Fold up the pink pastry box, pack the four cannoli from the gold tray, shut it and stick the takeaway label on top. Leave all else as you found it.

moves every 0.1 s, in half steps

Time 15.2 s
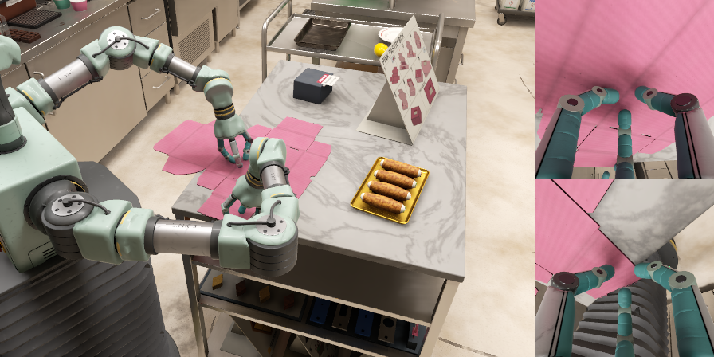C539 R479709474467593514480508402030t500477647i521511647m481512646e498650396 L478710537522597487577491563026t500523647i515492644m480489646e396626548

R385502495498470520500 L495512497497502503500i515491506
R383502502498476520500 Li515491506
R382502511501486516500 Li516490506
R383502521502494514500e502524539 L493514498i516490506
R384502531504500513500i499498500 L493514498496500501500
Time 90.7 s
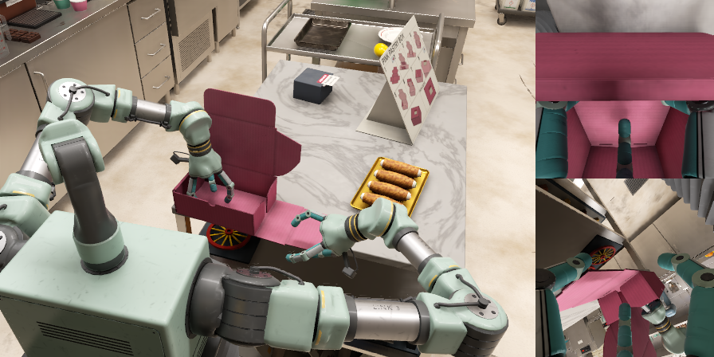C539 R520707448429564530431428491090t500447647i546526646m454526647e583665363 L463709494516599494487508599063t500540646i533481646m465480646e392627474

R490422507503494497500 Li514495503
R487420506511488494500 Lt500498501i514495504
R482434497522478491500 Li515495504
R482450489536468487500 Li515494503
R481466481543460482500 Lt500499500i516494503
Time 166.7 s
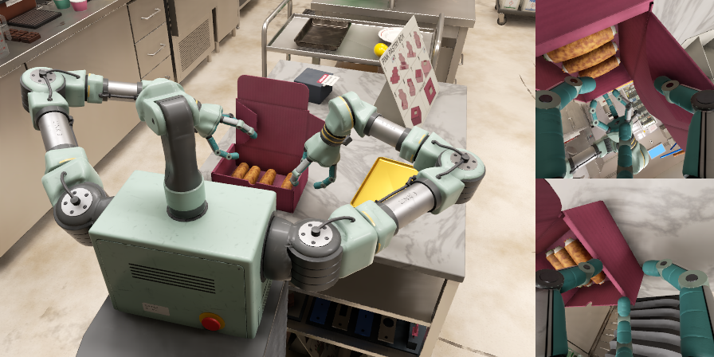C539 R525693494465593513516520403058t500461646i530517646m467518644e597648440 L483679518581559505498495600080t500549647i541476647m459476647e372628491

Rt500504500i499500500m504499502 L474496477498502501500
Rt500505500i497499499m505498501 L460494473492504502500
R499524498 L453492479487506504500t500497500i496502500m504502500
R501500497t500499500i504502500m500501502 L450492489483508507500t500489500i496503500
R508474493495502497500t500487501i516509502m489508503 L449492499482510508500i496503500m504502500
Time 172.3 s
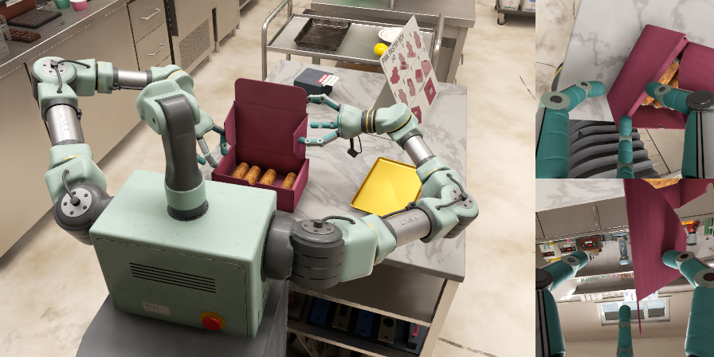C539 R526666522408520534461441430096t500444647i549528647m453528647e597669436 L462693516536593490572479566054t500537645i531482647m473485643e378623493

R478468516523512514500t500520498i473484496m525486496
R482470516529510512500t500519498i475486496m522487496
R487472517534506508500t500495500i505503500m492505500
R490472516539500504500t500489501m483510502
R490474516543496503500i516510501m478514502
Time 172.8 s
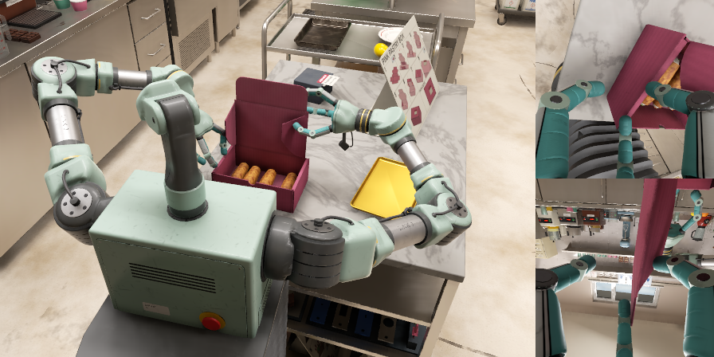C539 R523659526409504540462457418082t500450646i543525646m458523646e595675436 L462693516536593491572479566054t500537645i531482647m473485643e378623493

R492478513544494499500t500499501i507504501m489508501
R492484509542492495500t500501500m494505500
R494486506541492489500t500503500i501499501m503499500
R493490504541492485500i501499500
R495492504541492483500t500501500m505498500
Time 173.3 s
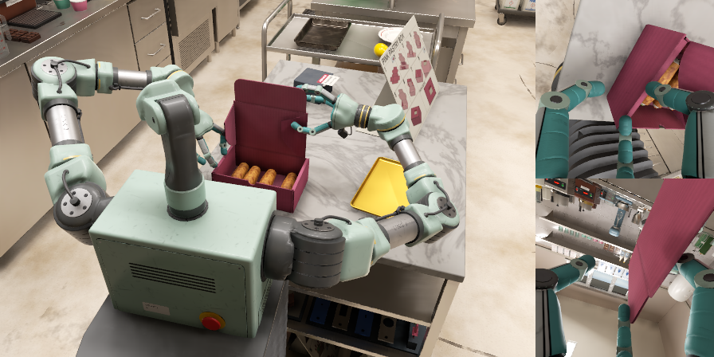C539 R522656527406498535466487407091t500452647i549531647m453526646e591678441 L462693516536593491572479566054t500537645i531482647m473485643e378623493

R494494502541492483500t500506499i492493500m507497500
R493498498540492481500t500512498i483486499m515493499
R492500494541494478500t500520496i473479496m525488496
R489502491541494478500t500518496i473478495m527489495
R488504489543494476500t500519495i470477491m532489492
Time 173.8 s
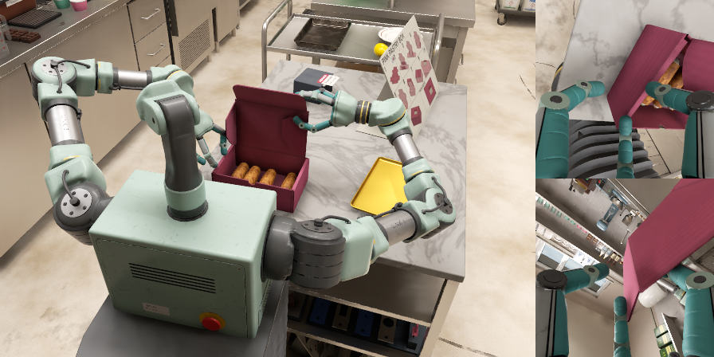C539 R521655525404502528472519406049t500472643i530523645m470511643e589677443 L462693516536593491572479566054t500537645i531482647m473485643e378623493

R488504487541494476500t500491503i500496501m499505502
R489504487540496475500i507500503m490511505
R491508486536498476500t500487505i512502505m487513507
R490514488536500476500i513499504m492511504
R493516492529500480500i514496503m495510502
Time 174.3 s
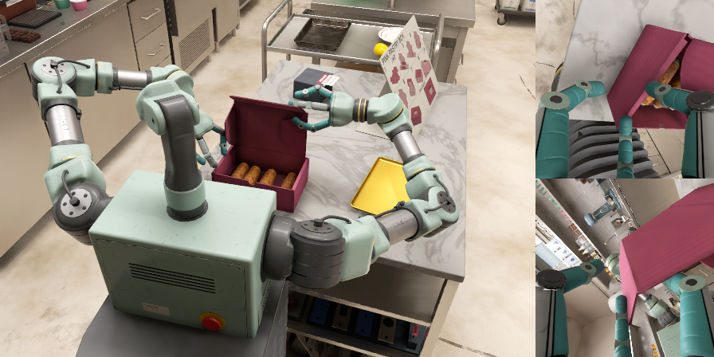C539 R519656521404510527481548414057t500463647i524525646m465515648e590676443 L462693516536593491572479566054t500537645i531482647m473486643e378623493

R495514497519500486500i515495503m497510501
Rt500503500i507496501m503504500
R499508504505500496500i507495500m505504499
Ri507494500m506504499
R499508503i508493500m506505499
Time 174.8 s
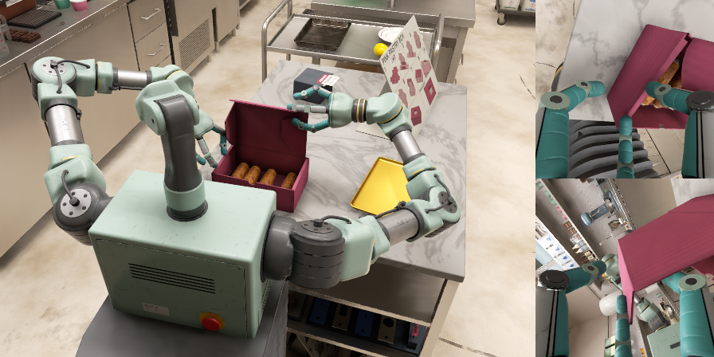C539 R518656521405512528483553417053t500466647i525523646m467515647e591675442 L462693516536593491572479566054t500537645i531482647m473486643e378623493

Ri509493501
Ri510492500m505507499
Ri511491500m505508499
Ri511491500
Ri511491500m504509500
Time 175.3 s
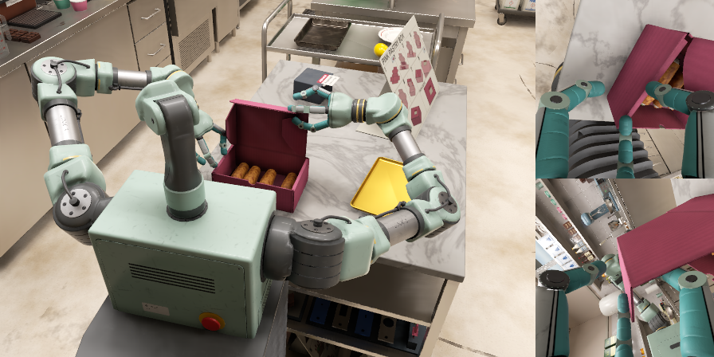C539 R518656521405513528483553417050t500466647i528517646m472515646e591675442 L462693516536593491572479566054t500537645i531482647m473486643e378623493

R499510504497500499500i511492500
R500512506491498499500m501509501
R499518509485496499500t500497500i513495500m497510501
R498524507480494498500i513497500m496511501
R497530505476496497500t500495500i516499501m493512501
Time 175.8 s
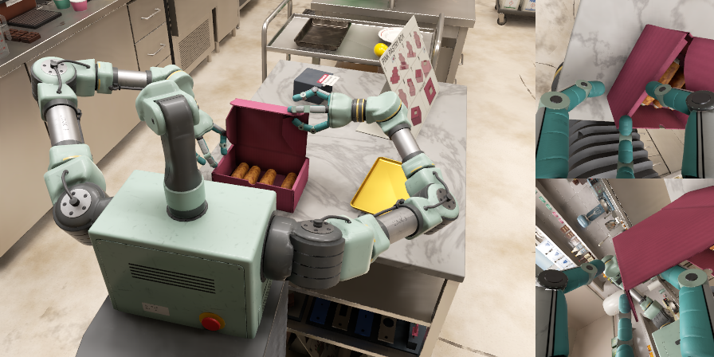C539 R518658521404515525484545412054t500464647i531515646m470518646e590674443 L462693516536593491572479566054t500537645i531482647m473486643e378623493

R497534503473500494500i516500501m494512501
R496536501469504489500t500496499i516501500m494511500
R496536495467506483500t500498500i514501500m496509500
R495532491467506477500m499506500
R494524489471504469500m503502500
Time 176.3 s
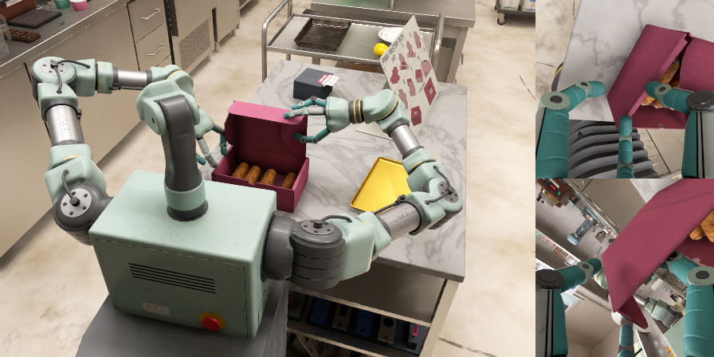C539 R518664520407529522485524404078t500459647i544519647m458529647e591670444 L462693516536593491572479566054t500537645i531482647m473486643e378623493

R495518491474500464500i504498500m506499500
R497512490475498460500i501497500m508497500
R498508492478498465500i497499500m509496500
Ri495499500m510495500
R498506501494500487500i493499500m510494500
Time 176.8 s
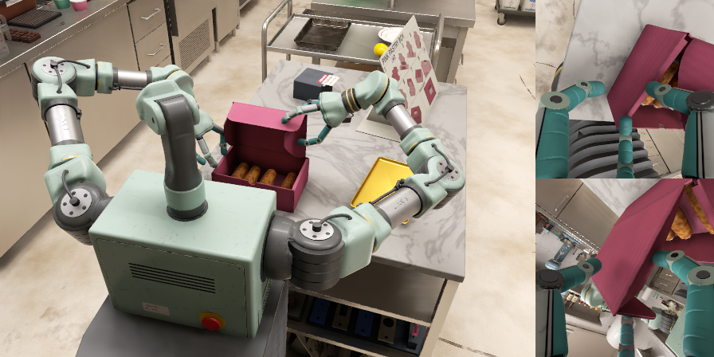C539 R517666518415551514491512401074t500459647i545519647m462527646e591658447 L462693516536593491572479566054t500537645i531482647m473486643e378623493

Ri493497500m509494500
Ri493497499m508493500
Ri493498499m507493500
Ri492498499
R497504499499500496500i493499499m506495499
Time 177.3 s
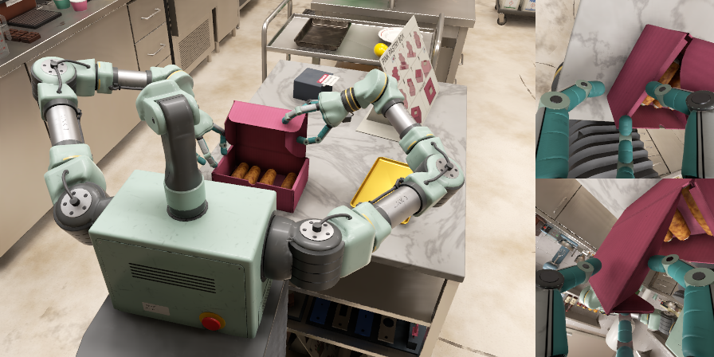C539 R517666518416552514491511401065t500459647i537518646m466520647e590658448 L462693516536593491572479566054t500537645i531482647m473486643e378623493

R496504495495492485500i494500500
R493504492491486473500i495501500m504497499
R492506488488482464500m504499500
R491508486488482462500i498501500m503500500
R491510484487480460500i500501500
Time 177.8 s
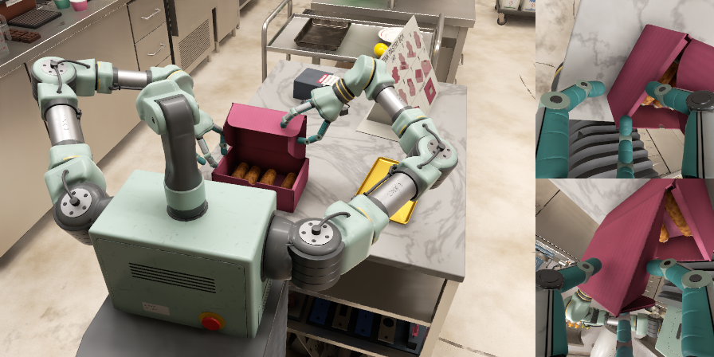C539 R516667515427568501504506400061t500459647i532520646m467518646e586649452 L462693516536593491572479566054t500537645i531482647m473486643e378623493

R490510482487480460500m502501500
R489512480487480460500i501500500
R489514478490482461500i502499500m501501501
R490516476494484462500m501501501
R490518474500488462500i502500500
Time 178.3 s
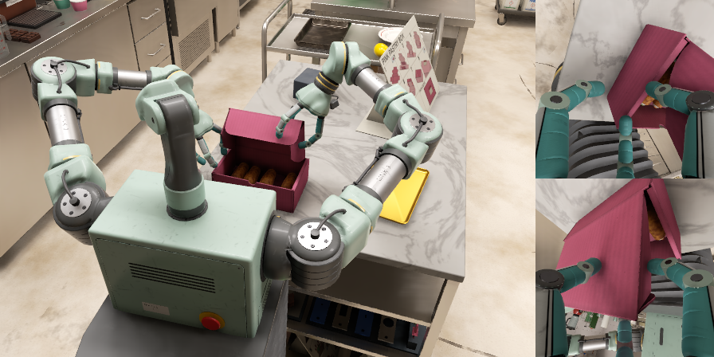C539 R514670510450585486519495402064t500459647i534520646m465520647e578637458 L462693516536593491572479566054t500537645i531482647m472486643e378623493

R490522470511494463500
R490528468519500462500m502500500
R490532463526502464500
R492532467526502469500 Lm496496503
R495524477517502480500m503498499
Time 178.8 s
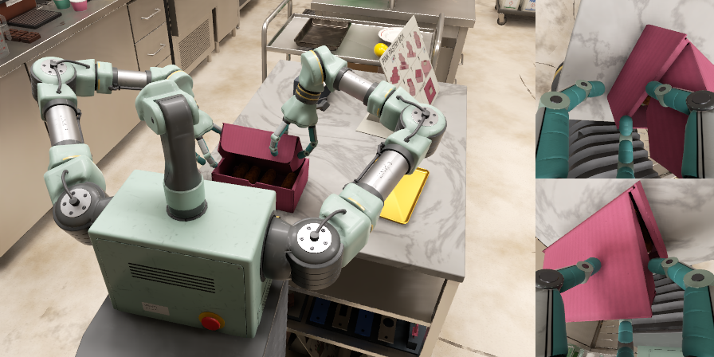C539 R512675503473596500520506402067t500459647i535520646m464523647e579632457 L461693516536593491572479566054t500537645i531482647m472486643e378623493

Rm503497499
R502506499501502496500t500501499m503496499
Lm497496503
Rm503495499
R504510499503502497500t500502500i498499500
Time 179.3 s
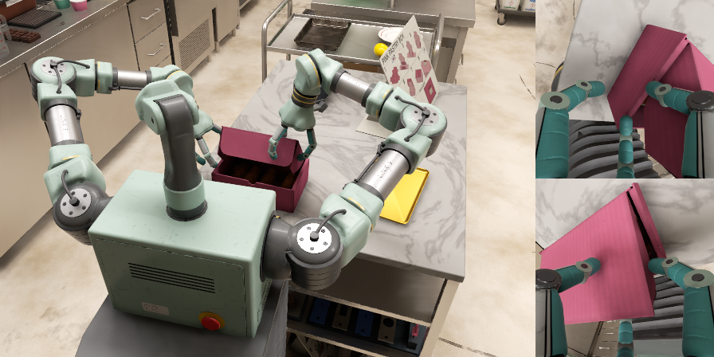C539 R512676502475597502520507402067t500458646i535521646m464523647e579631457 L461693516536593491572479566054t500537645i531482647m472486643e378623493

R501524489513502489500t500505500i494496499m506494499
R496540480526504483500t500506500i493495499m507494499
R494552475533506479500i494496499
R492554475532506481500t500503499i497498499m505496499
R495550477520500483500t500499500i500499500m501498500
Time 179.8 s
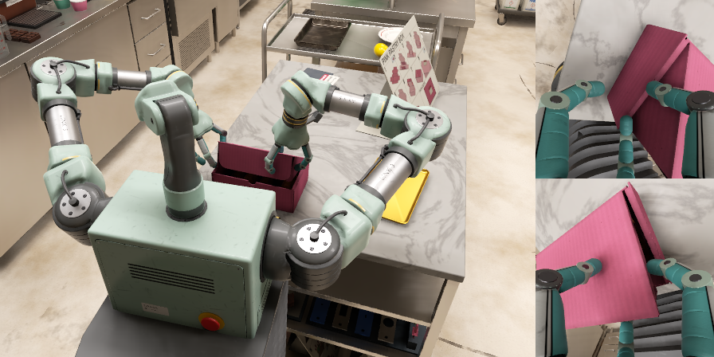C539 R510684498487596523520525405064t500460645i532519646m465524647e581633455 L461693516536593491572479566054t500538645i531482647m472486643e378623493

R495542478506490486500t500498500i501501500m499499500
R496528482489480487500t500498501
R498516488479474488500i502501500
R498508492471474488500
R499506498469478489500
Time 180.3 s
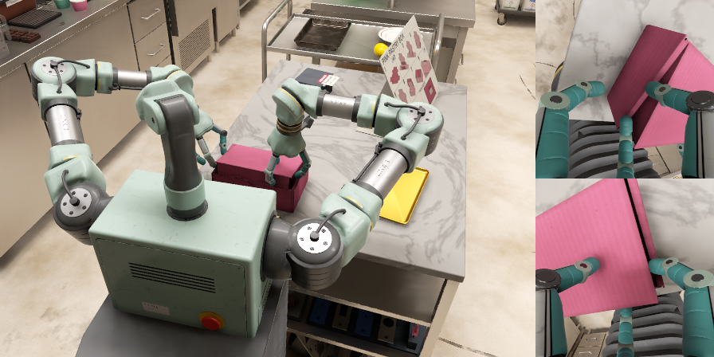C539 R509688495492599515535517408069t500457646i535521646m463524647e578632458 L461693516536593490572479566054t500537645i531482647m472486643e378623493

R499506504465492488500m501499500
R502506512465504488500 Lm497496503
R501506516472514486500i498498500
R504508520484518484500i499499500
R504510520505520482500
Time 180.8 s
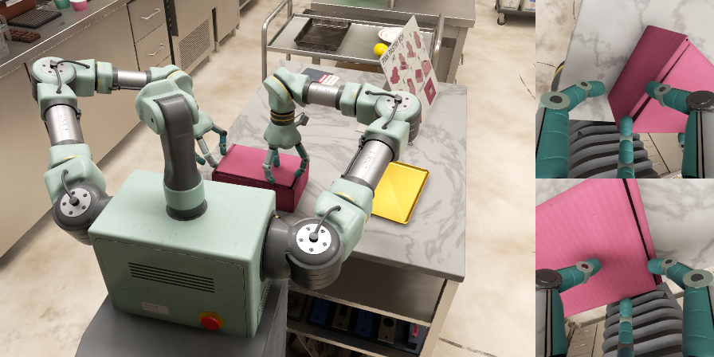C539 R509689497502600493532492406067t500460646i534520646m463524647e568628464 L461693516536593490572479566054t500537645i531482647m472486643e378623493

R506512519517520482500
R504510513517514486500t500498500
Rt500499500m501498500
hold
Rt500501500
hold
R502494499
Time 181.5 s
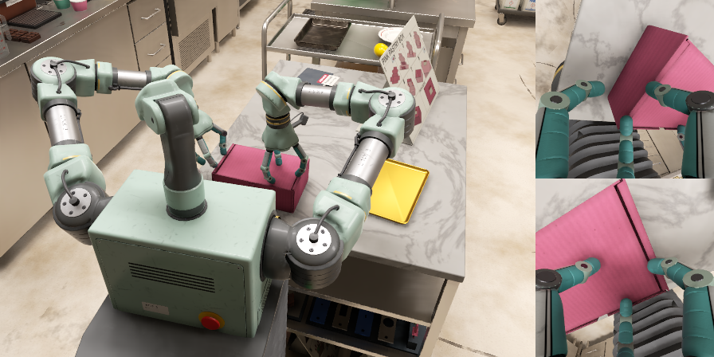C539 R510691499510600500525498403067t500458646i534520646m464523647e565627465 L461693516536593490572479566054t500537645i531482647m472486643e378623493

R502474499m500498499
R502450499i502501500 L502524493
R502424499t500499500m499500500 L502506493
R508420498497504505500t500505500i495497500m504497500 L502480493
R527440493495518518500t500511500i490494500m510494500 L502448493
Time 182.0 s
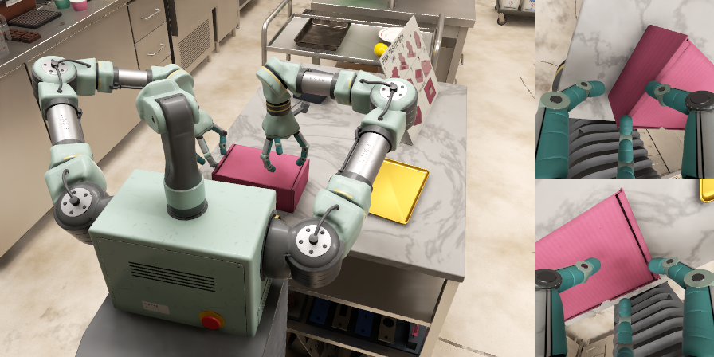C539 R510680500509600500524498403066t500459646i535520646m464521646e565620462 L461693516534593489572481567055t500537646i531482647m471485645e379622493

R546468487491532532500t500511500i490494500m510494500 L494420496501496508500t500495500i495503499m501499501
R562486482490540541500t500511500i490494500m510494500 L468414504510482518500t500488497i485509495m512507496
R564492484489542545500t500511500i490494500m510494500 L441424513517470528500t500501500i499500500m500500501
R549494489493534536500t500511500i491495500m510494500 L440448515517470526500t500496501i496502501m505503501
R525496494t500504499i494496498m505497498 L463472508511482515500t500494502m500500502
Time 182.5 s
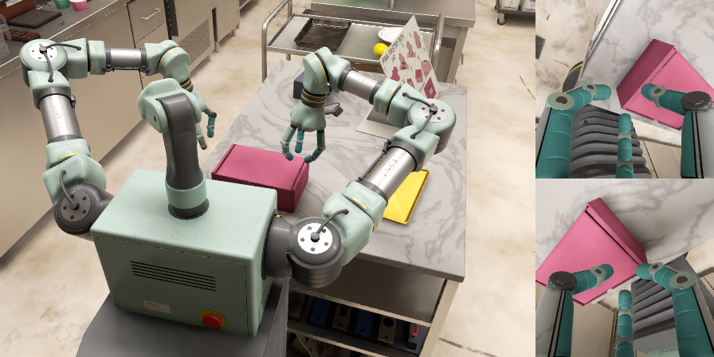C539 R521676497480598495498495400031t500477646i520512647m479512646e583628452 L453678518522598500565485575046t500533646i525485646m474485646e378610487

Rt500501500i498499500m501499500 Lm504502500
Rt500502500i496498499m503498499 L496498501t500496500i496502500m504502500
Rt500511496i488493494m512493495 Lt500497499i494504498m506504498
Rt500501500i500500501m501499500 Lt500489495i484509493m516509493
R501498496500500500500t500506498i492495497m507496497 Lt500499500i498501500m502501500
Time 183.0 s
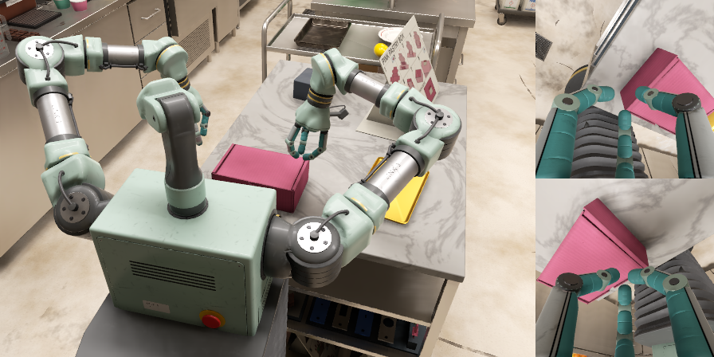C539 R521676497477597495496494400011t500485644i511506643m488507643e584629451 L451677519520598502563486577026t500522645i517490645m482490645e378608486

R508496493499504504500t500497502i503502502m497502502 L491490499503496503500i503499502
R524494488497514516500t500504499i495497498m505497499 L472478505508486512500t500505503m493496504
R541494485494526527500t500496502i506504503m495503503 L462470506512480517500
R553494483491536537500 L473476502
R560494483490540541500 L489488499
